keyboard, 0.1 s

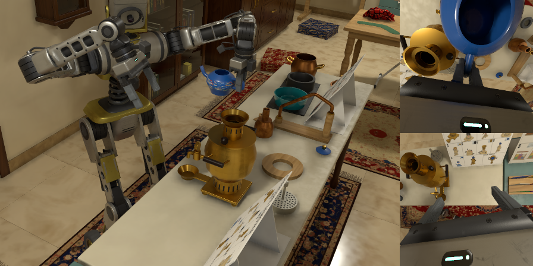R -122 579 1137, 47 87 -15, -32 1 -95, 110. L 182 680 1431, 0 100 0, 56 0 83, 12. Base. Camera 1056, 3 52 85, 100 -5 0

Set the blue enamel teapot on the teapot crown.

L> x12 B 0 0 -2.8
